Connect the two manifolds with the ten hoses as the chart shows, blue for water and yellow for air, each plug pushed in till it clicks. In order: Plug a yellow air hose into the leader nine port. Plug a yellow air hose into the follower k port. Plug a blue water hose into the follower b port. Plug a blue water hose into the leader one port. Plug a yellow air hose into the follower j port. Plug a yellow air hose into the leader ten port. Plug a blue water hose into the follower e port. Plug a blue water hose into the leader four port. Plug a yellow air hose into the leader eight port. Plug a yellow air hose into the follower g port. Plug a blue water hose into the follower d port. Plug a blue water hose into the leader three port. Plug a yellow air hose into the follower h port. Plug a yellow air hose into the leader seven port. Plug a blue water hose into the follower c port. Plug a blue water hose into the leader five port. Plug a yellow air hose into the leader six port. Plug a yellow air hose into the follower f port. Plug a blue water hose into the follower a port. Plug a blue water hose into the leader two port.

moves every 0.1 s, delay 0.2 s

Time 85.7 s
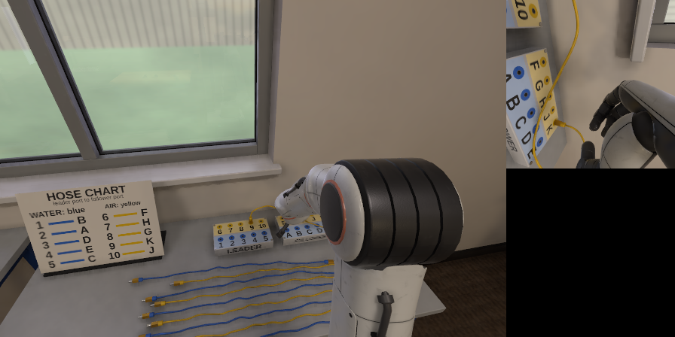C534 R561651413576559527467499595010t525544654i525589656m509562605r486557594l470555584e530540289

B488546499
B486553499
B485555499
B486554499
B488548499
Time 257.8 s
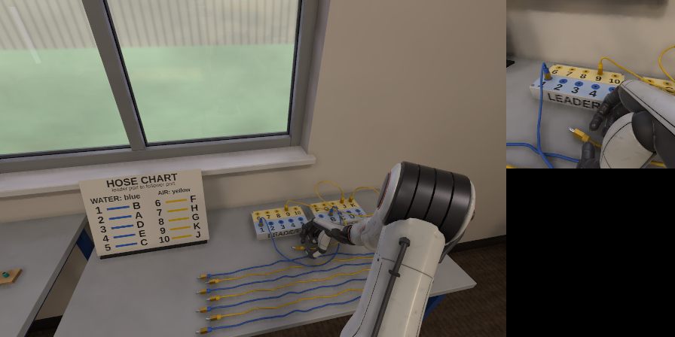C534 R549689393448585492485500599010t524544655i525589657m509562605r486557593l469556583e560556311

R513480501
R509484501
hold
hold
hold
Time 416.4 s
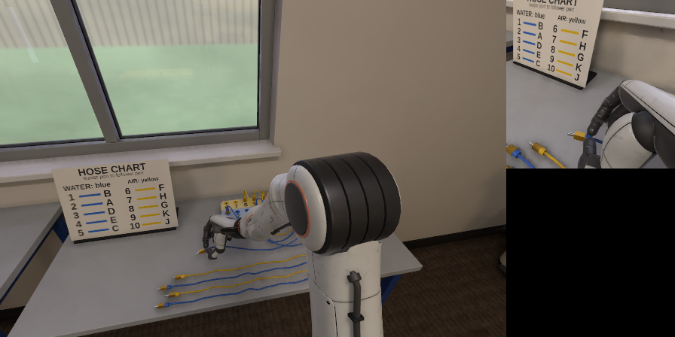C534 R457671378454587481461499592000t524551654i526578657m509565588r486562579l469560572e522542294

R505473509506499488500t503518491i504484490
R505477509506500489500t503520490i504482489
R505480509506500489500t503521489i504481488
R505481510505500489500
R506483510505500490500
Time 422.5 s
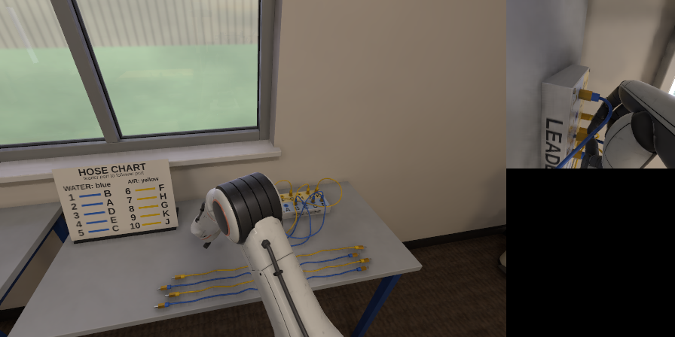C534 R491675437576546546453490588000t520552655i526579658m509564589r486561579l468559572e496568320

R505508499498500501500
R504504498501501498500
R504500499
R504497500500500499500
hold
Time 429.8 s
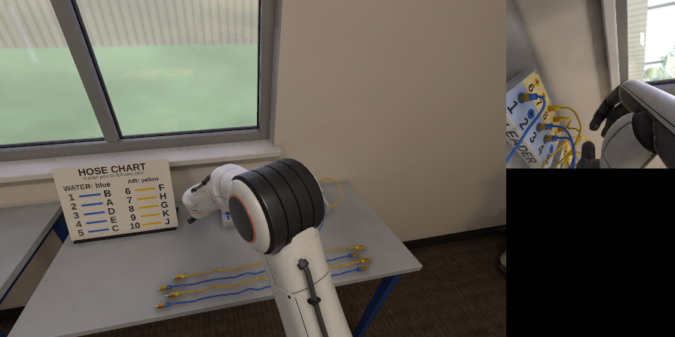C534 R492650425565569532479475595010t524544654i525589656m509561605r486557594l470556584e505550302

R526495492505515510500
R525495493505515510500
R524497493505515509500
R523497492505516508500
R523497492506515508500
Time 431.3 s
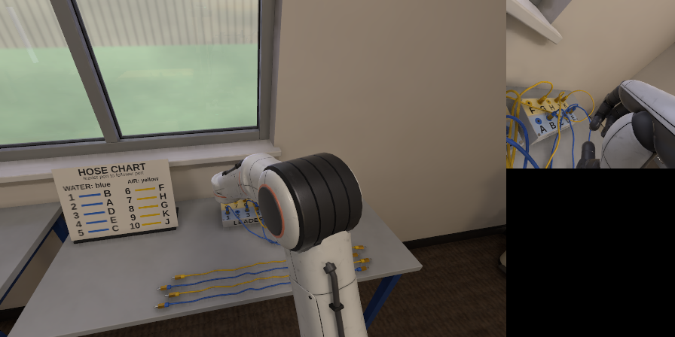C534 R526647413542590515567459562010t524544654i525589656m509561605r486557594l470556584e515546300

R519499493507516505500
R520499493507516505500
R519499493507515505500
R519500493507516504500
R519500493507516504500
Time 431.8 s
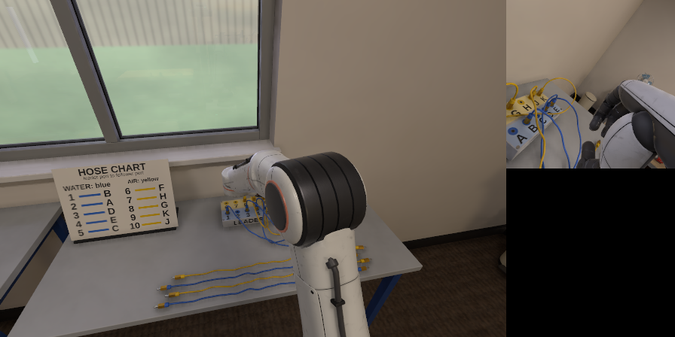C534 R537647410535592516587462530010t524544654i525589656m509561605r486557594l470556584e517546302

R519500493507516504500
R519500493507516504500
R518500493507516503500
R519501493507516503500
R519501493507516502500
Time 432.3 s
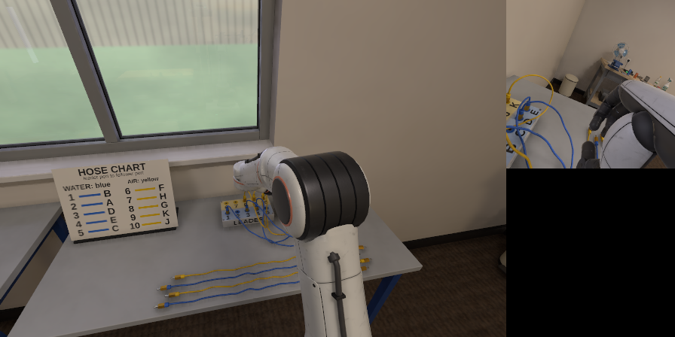C534 R547648406532593519595468497010t524544654i525589656m509561605r486557594l470556584e519547304

R519501493507517502500
R519502493507517502500
R519502493507516502500
R518503493507516502500
R518503494506517501500
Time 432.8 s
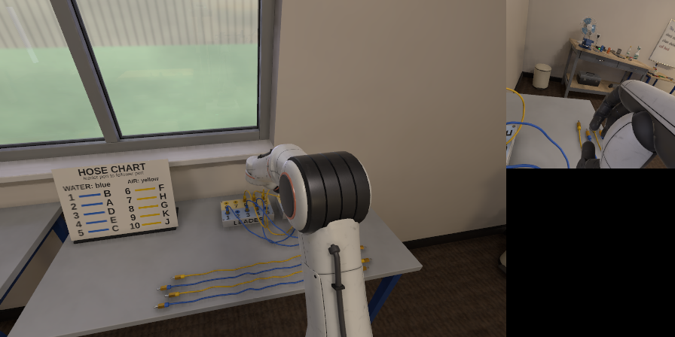C534 R557649403534592521590475463010t524544654i525589656m509561605r486557594l470556584e522549308

R518505494506517501500
R519506494506516501500
R518506493506517501500
R518507494506517500500
R518509494505517500500
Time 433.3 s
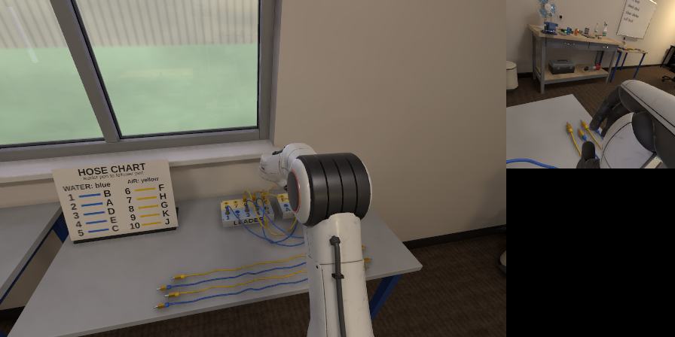C534 R568652400538590521574484435010t524544654i525589656m509561605r486557594l470556584e525552313

R518511494505517500500
R518513495505517500500
R516514495504517499500
R517516494504518499500
R516518495504517499500
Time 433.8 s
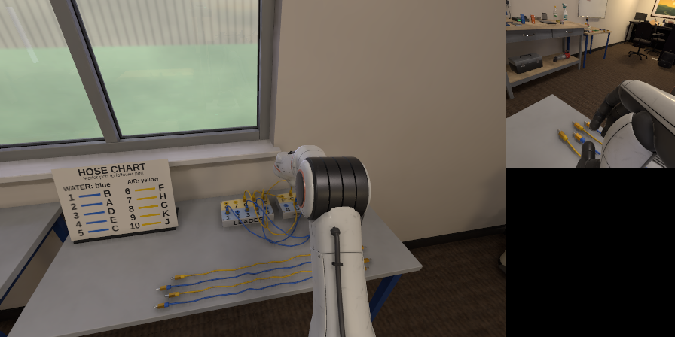C534 R576657398544588517551491415010t524544654i525589656m509561605r486557594l470556584e530558321

R516520495504517499500
R515521496503517499500
R515524496503517499500
R515525497503517498500
R513523497502511499500
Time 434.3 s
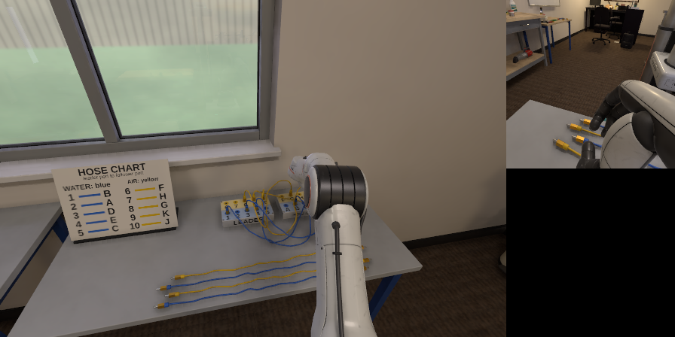C534 R585667395550586507520497402010t524544654i525589656m509561605r486557594l470556584e536568331

R512519498502505500500
R507510498
R502502499501500500500
hold
hold
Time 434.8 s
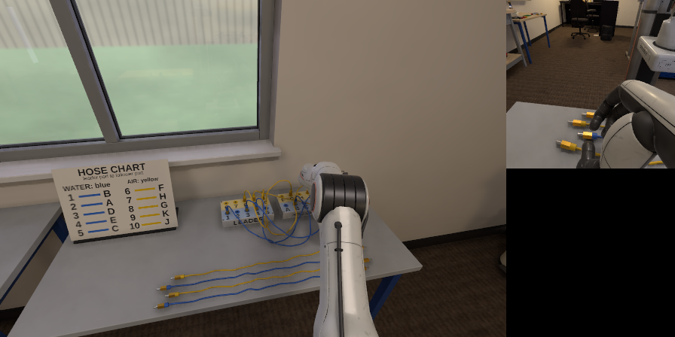C534 R592679393553585501501500400010t524544654i525589656m509561605r486557594l470556584e541578337

hold
hold
R499499499
hold
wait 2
R506507501500499500500
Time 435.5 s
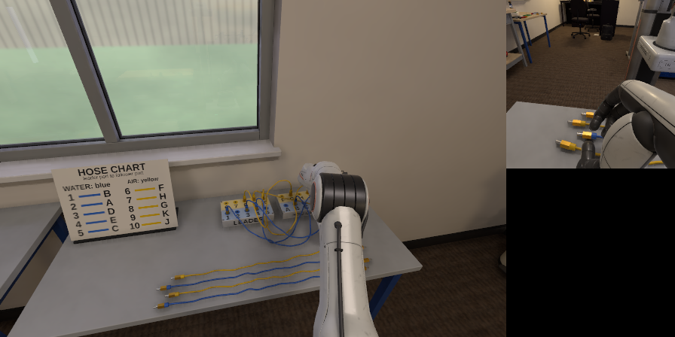C534 R592679394553585501501500400010t524544654i525589656m509561605r486557594l470556584e541577336

R513515502500498500500
R516518502500498500500
R514516501500498500500
R511514500
R509513500
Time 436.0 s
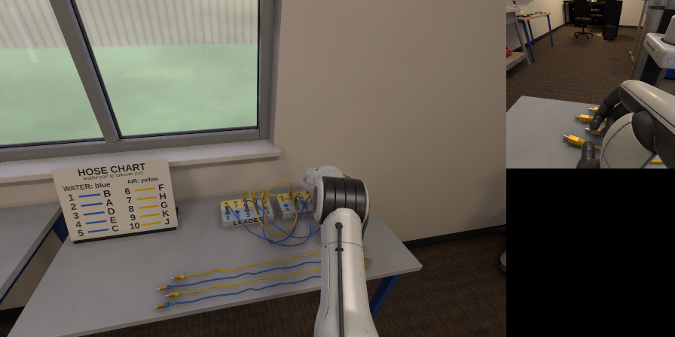C534 R597685395553585502503500400010t524544654i525589656m509561605r486557594l470556584e543581338

R506510500
R503508499
hold
hold
hold
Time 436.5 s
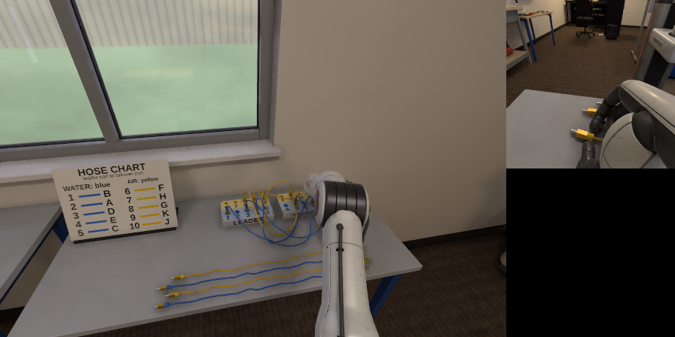C534 R601691395553585502504500400010t524544654i525589656m509561605r486557594l470556584e545586340

Rt500502500i500498500
Rt500504500i500496500
Ri500496500
Rt500503500i500495500
Rt500503500i500495500
Ri500495500
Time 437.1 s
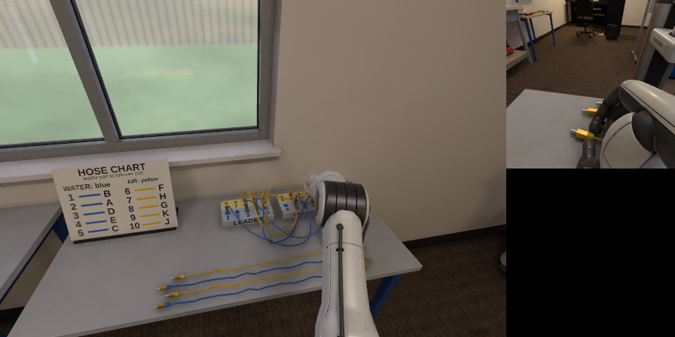C534 R601691395553585502504500400005t524548654i525586656m509561605r486557594l470556584e545585340

Rt500503500i501495500
Rt500503500i501495500
Rt500503500i501495500
Rt500499500i500499500
Rt501508496i501492495m500501498r500500498l500500499
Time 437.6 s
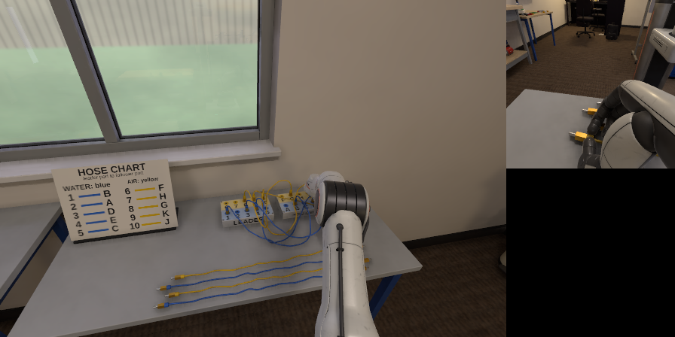C534 R601691395553585502504500400000t524551654i526580657m509561605r486557594l470556584e545585340

Rt502516492i503484491m500500495r500500496l500500496
Rt502519490i503482489r500500496l501500496
R500497499t502515493i502486492m500500495r500500496l501501496
R500493499t501510495i498490494m500500496r500500496l501501496
R500490499m500500496r500500496
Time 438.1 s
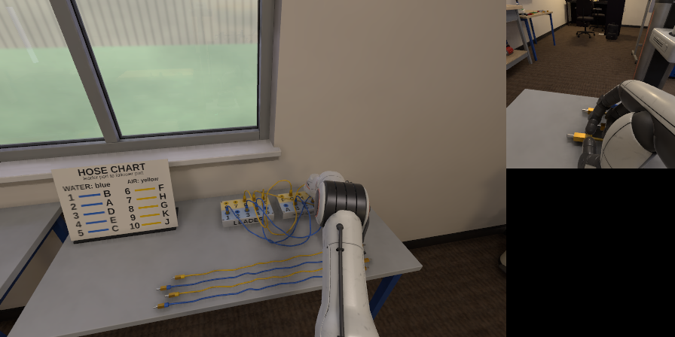C534 R601691395553585502504500400000t525552655i530578657m509561601r486557590l470556581e545585340

R500487499m500500496r500501496l500501497
R500484499m500500496r500501496l500501497
R500481499m500500496r500501496l500501497
R499480499m500500496r499501496l500501497
R499482499
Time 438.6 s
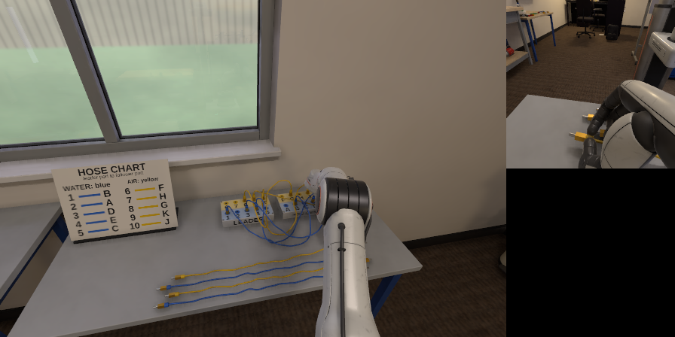C534 R601685395553585502505500400000t523551655i526578657m509562594r486558583l470558575e545582339

R500489499m500502498r499502498l500501499
hold
Rt501511495m500502499r500502499
R500499499r500502499
hold
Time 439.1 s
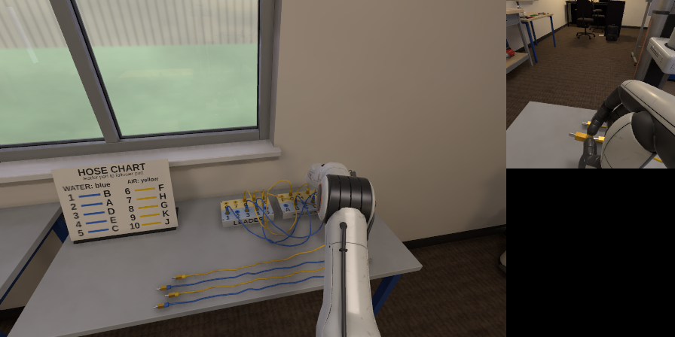C534 R601679395552585502504500400000t523551655i526578657m509563590r486559580l469559573e545579337

hold
hold
R499488501500499500500
R497476503500496500500
R496472504499490501500i502488493
R496475504497485501500
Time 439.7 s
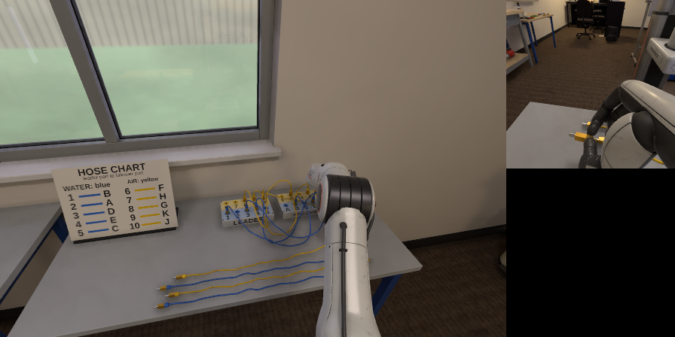C534 R601677395553585502505500400000t523551655i526578657m509564589r486561579l469559572e544578336

R496478504496483501500t501514494i503486492
R496479505496482501500t501516492i503484490
R496480506496482501500t502518491i504483489
R495480506496483500500t502520489i504481487
R495482506496483500500t503522488i505479486
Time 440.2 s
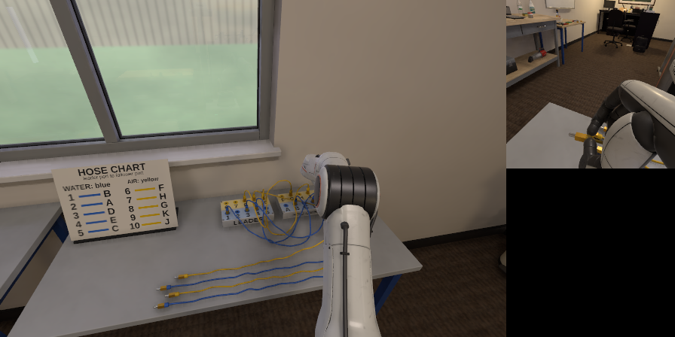C534 R599664399549587512532495405000t523551655i526578657m509564589r486561579l469559572e540567329

R495483506495483500500
R495483506495483500500
R495484507495483500500
R494485508495483499500
R494487508495484499500
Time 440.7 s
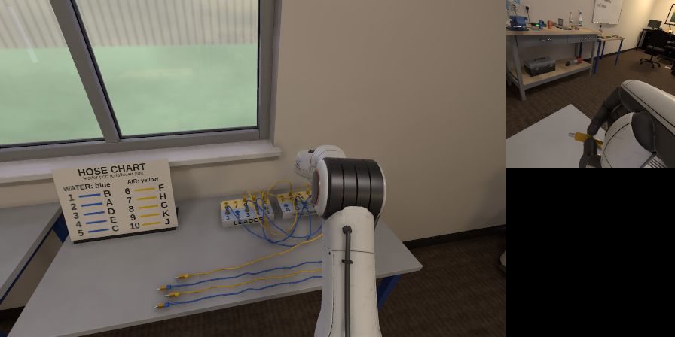C534 R595655403542588519561488422000t523551655i526578657m509564589r486561579l469559572e536559321

R493488509495484498500
R494488510494483498500
R493489510494483498500
R493491510494483498500
R492492511493483498500
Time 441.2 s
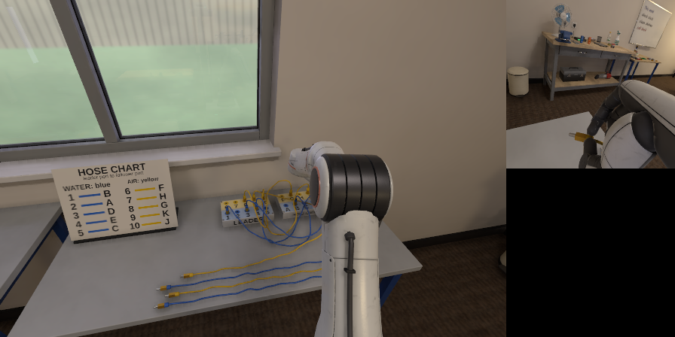C534 R592648409538590522582479447000t523551655i526578657m509564589r486561579l469559572e534553315

R492493512493484498500
R492494512493484497500t502522488
R492495511493484497500
R492495511493484497500
R492496512493484496500
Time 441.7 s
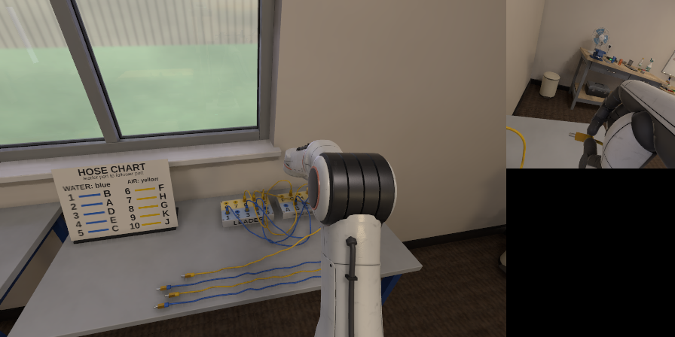C534 R587644415535591521593469479000t523551655i526578657m509564589r486561579l469559572e532551312

R492497512493484496500
R492497512493484496500
R492497512493485496500
R491498512493485495500
R491498512493484495500
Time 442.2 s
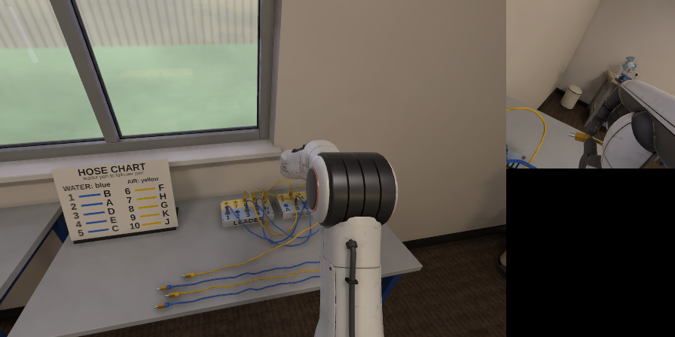C534 R583643421536592517592462509000t523551655i526578657m509564589r486561579l469559572e531550310

R492498512492484495500
R492498512492485494500
R491499512493485494500t501522488
R491499513493485494500
R491498513493485494500
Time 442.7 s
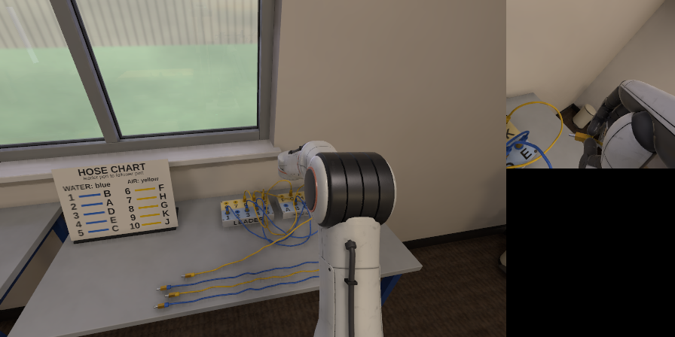C534 R578642429541590513579458545000t523551655i526578657m509564589r486561579l469559572e530550310

R491499513493485494500
R491499512493485493500
R491499512493486493500
R491499513493486493500
R491499514493485493500
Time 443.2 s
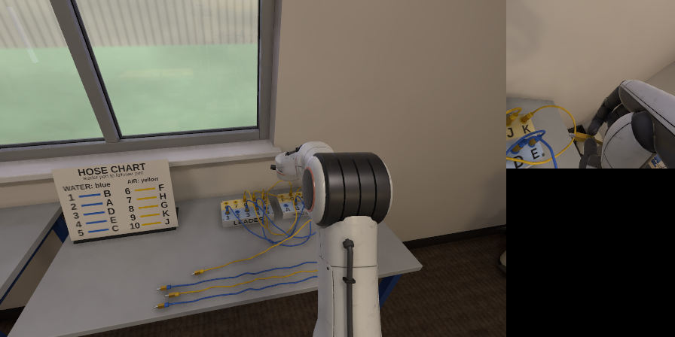C534 R574642437549586512557458571000t523552655i526578657m509564589r486561579l469559572e530550311

R490500513493485492500
R490500513494485492500
R490500514494485492500
R490500514494486492500
R490501514494486492500
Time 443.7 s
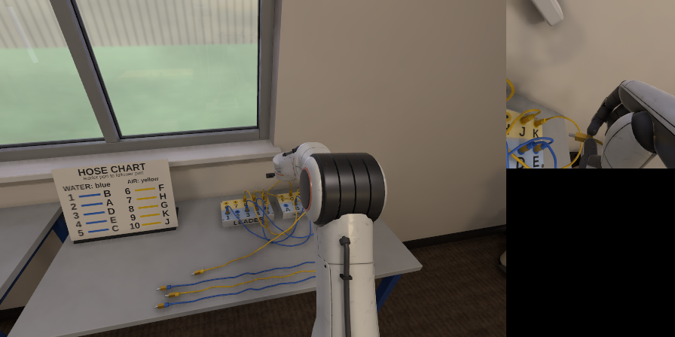C534 R569642445558580515528463588000t523552655i526578657m509564589r486561579l469559572e529552313

R490502514494486491500
R490503515494486491500t500522488
R488503515494485491500
R488505515494485491500
R489507515494486491500
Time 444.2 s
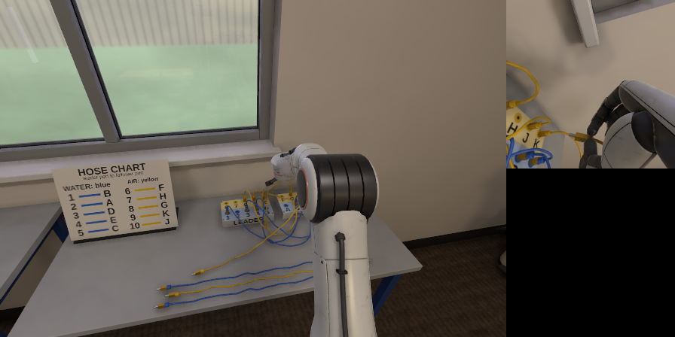C534 R563643454567571521498473596000t522552655i526578657m509564589r486561579l469559572e529554316

R489509515494486491500
R489513514494486491500
R491516513495487491500
R494519509496491494500
R496518505498495498500
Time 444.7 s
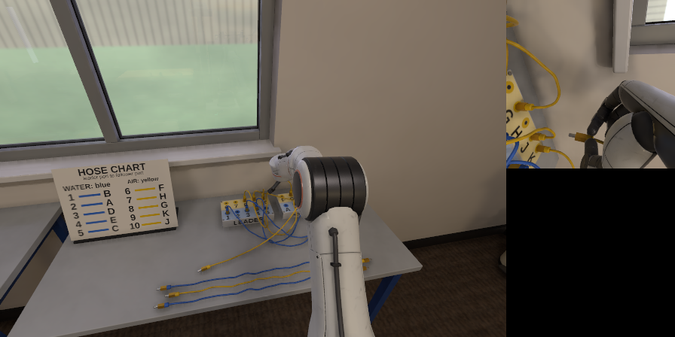C534 R557648463573561531469489594000t521552655i526578657m509564589r486561579l469559572e528558321

R498510502500498500500
Rt501519489i504480487
Rt500515492i503484490m500500498r500501498l500501499
Rt500511494i502488493m500501498l500501498
Rt502510495i503489494m500500499l500500499
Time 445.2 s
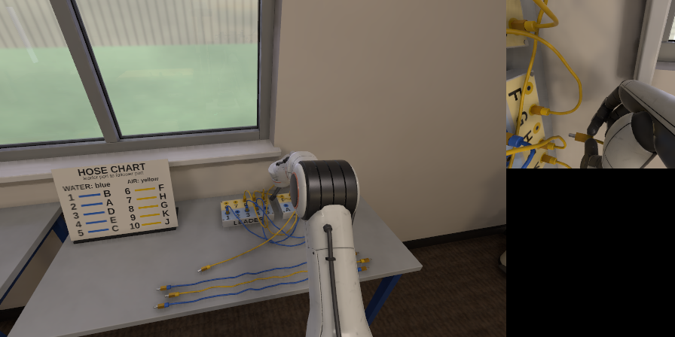C534 R555655466573558535460495592000t521552655i526578657m509564589r486561579l469559572e528562325

Rr499500500
R500501499m500499501l501499501
R500510499501500500500
R500519499502500499500
R500524499t501511495r500500501
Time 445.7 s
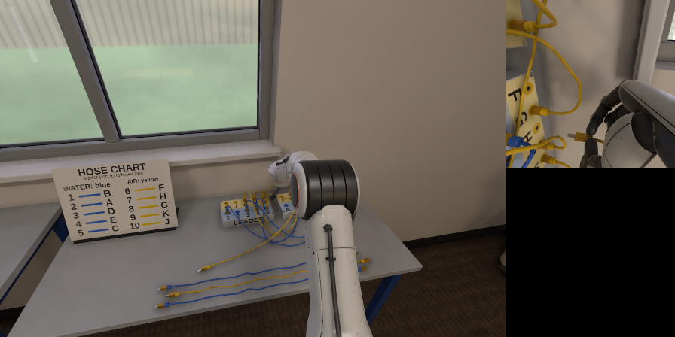C534 R555655466573558535460495592000t522552654i528578658m509564588r485561578l468560571e528562325

R500524499501500498500t500509496i500490494
R501523499501500499500t501512494i501488492
R500522499t501509496i501489494
R500515499t505512495i502488493
R500508499t505511496i502489494
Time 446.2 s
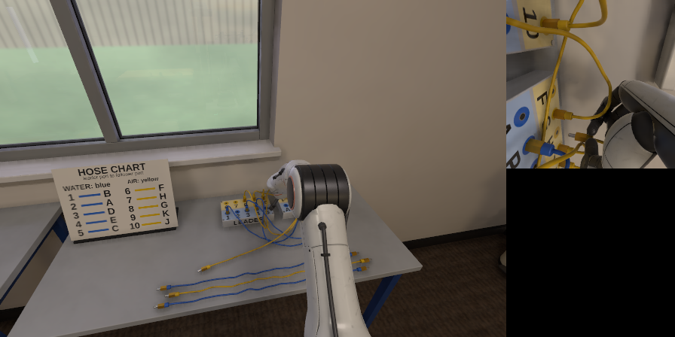C534 R555666466574556536460494592000t521552654i526579658m509564588r485561579l469559572e528568330

R500505498
R500505498
hold
Rt504513494i502486492
Rt504515493i502484491m500500501
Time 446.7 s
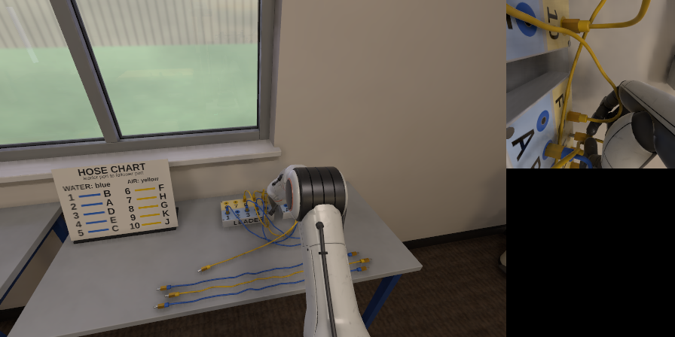C534 R555673466574556537460493591000t522552655i527579658m509564588r485561579l469559572e528571332

Rt504517491i502482489
Rt505520490i504480487
Rt505521489i503478486
R501502498t505522488i502477485
Rt506522488
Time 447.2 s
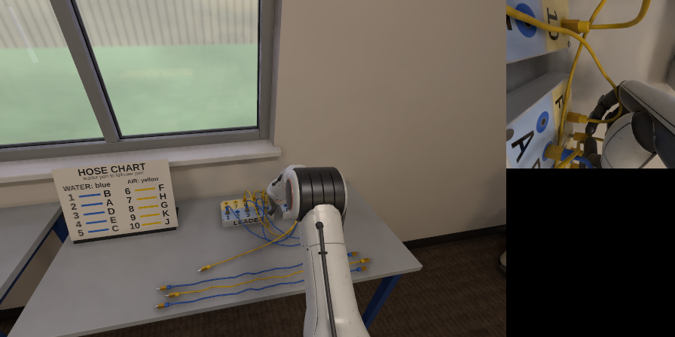C534 R555673466574556537460493591000t523553655i529579658m509564589r485561579l469559572e528571332

hold
R501501498501500500500
R502504497503500501500
R502506497504500502500
R501509496503500501500
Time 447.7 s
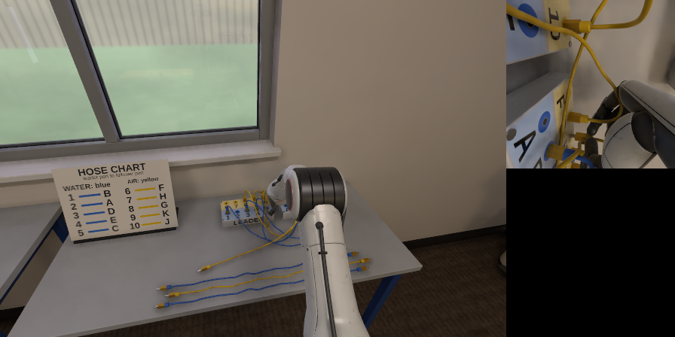C534 R555673466574556537460492591000t522553655i526579659m509564589r485561579l469559572e528571332

R500511496
R499511497501500499500
R500512496501500499500
R500513495502500498500
R500514495502501498500
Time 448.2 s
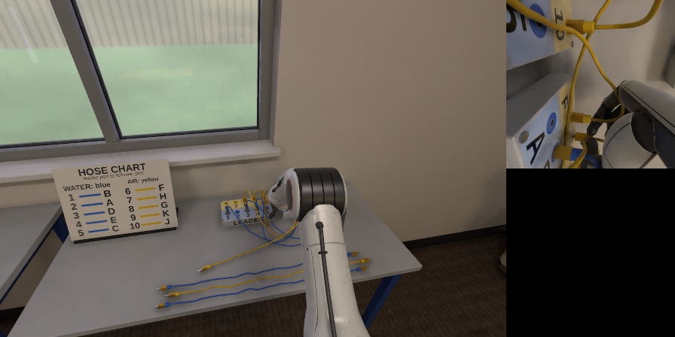C534 R555674466573555540460487591000t521553654i526579659m509564589r485561579l469559572e528571333

R501514497498501499500
R501514498495500501500
R502514499495500503500
R503513498496500503500
R502510497499501501500
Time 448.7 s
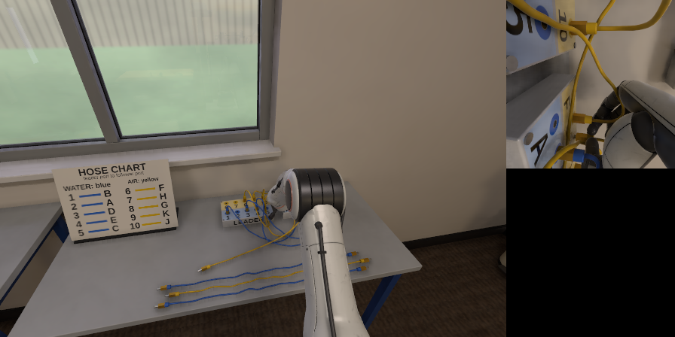C534 R555675466573555540460488591000t520554654i526580659m509564589r485561579l469559572e528572334

R502506497502501498500
R502502498
R502500499
R502499499
hold
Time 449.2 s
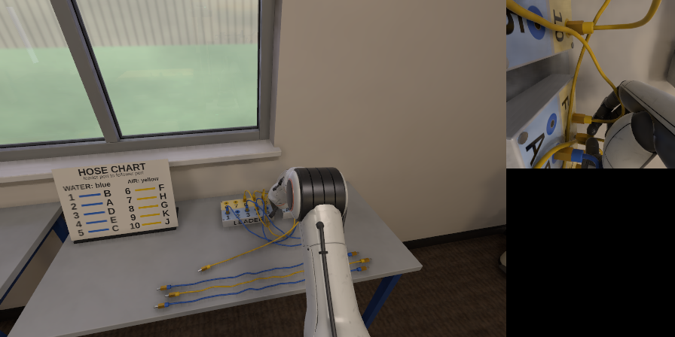C534 R555675466572557539460488591000t520554654i526580659m509564589r485561579l469559572e528571333

hold
hold
Rt506521489
Rt505514492i503484489m500499504r500499502l501499502
Rt504503498i501497495m500497510r500497509l501498505
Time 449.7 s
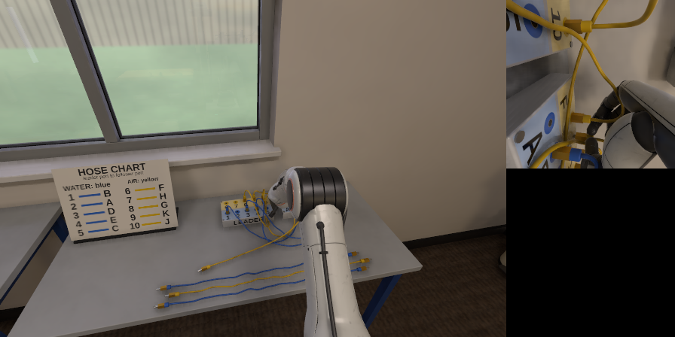C534 R555674466572557539460488591000t521554654i526579659m509564589r485561579l469559572e528571332

Rt504495500i500505498m500499510r500499509l501497511
Rt504494500i500507498m500500506r500499506l501498506
Rt503494501i499507500m500500503r500500503
Rt502496501i499502500m500500503r500500503l500500503
Rm500500503r500500503l500500503
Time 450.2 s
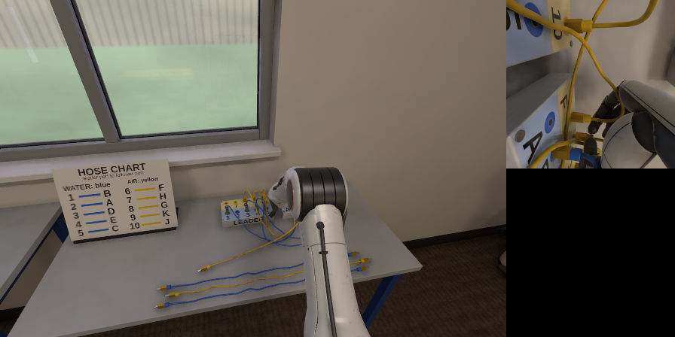C534 R555674466572557539460489591002t523550654i526583656m509562600r486559589l469556581e528571332

R501500499500500499500m500500503r500500503
R501496500498498498500m500500503r500499502l501500501
R502492501497497498500
R503489501497497497500r500499501
R503489501497497497500t501501500
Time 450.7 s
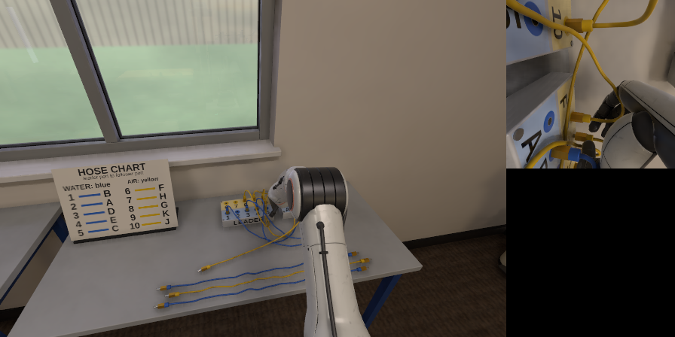C534 R555674466573557539459491591006t524546655i525586656m509561604r486558593l469556584e528571332

R501493500498498499500
R501497500499499500500t500501500
hold
Rt499500500
hold
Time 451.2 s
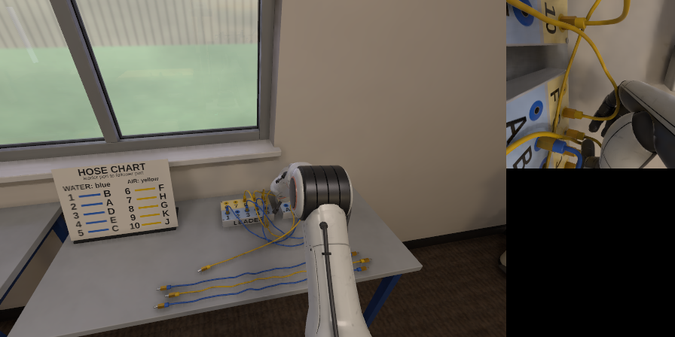C534 R556670467573556539455496589005t526547655i525586656m509561605r486557594l470556584e529569331

Rt498500501
Ri500499500
Rt499504500i500495500
Rt500505500i501495500
Ri501495500
Rt500503500i501495500
Rt500503500i500495500
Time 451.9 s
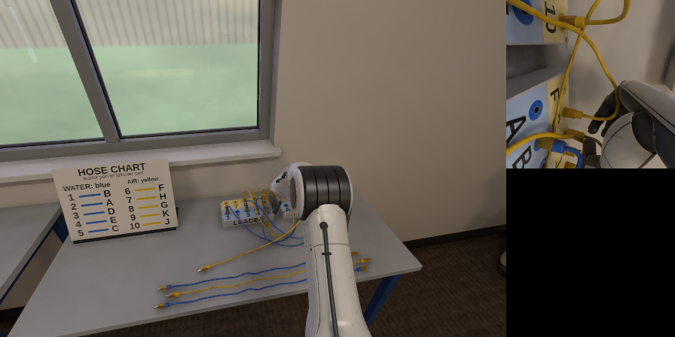C534 R556670467573556539455497589000t524552655i526582657m509561605r486557594l470556584e529569331

R500499499t500504500i500495500
Rt500504500i500495500
Rt500505499i501494499
Rt500500499i501494498
Rt501507496i501493496r500500499
Rt502515492i503486491m500500496r500500496l500500497
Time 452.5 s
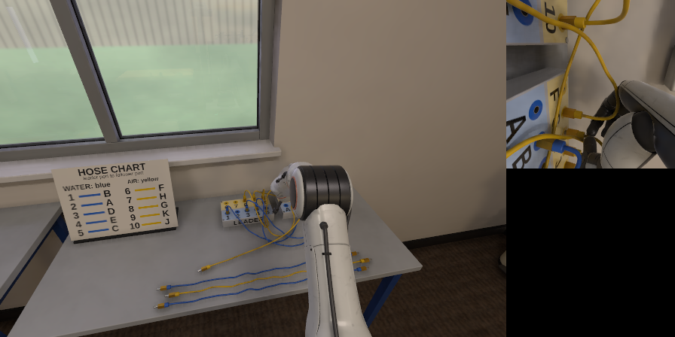C534 R556670467573556539455497589000t524554656i526577658m509561605r486557594l470556584e529569331

Rt503523488i504480487m500500495l501500496
R500501499t503522488i504480487m500500495r500500496l501501496
R500504499m500500495r500500496l501501496
R500506498m500500496r500501496
R500508498m500500496r500501496l500501497
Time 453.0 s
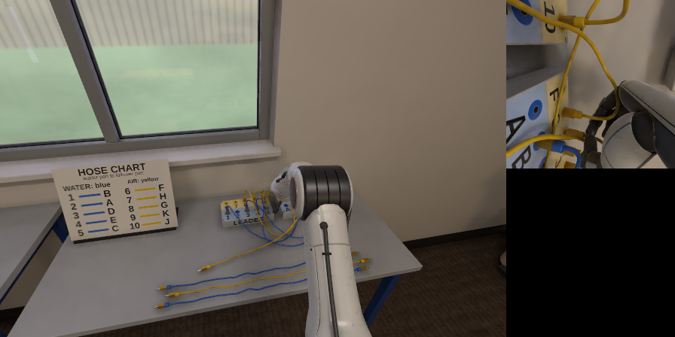C534 R556670467573556539455496589000t524557654i527574656m509561600r486557590l470556580e529569331

R500511497m500500496r500501496l500501497
R499514497m500500496r500501496l500501497
R499515497m500501496r500501496l500501497
R500515499m500501497l500501497
R501516498m500502498r499502498l500501498
